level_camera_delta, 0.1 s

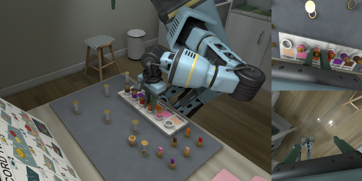R -145 369 1461, 0 100 0, -6 0 100, 110. L 62 548 657, 1 100 1, -62 0 78, 22. Base. Camera 614, 0 59 81, 100 0 0

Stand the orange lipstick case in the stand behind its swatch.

L500508500500500500478 B500500500
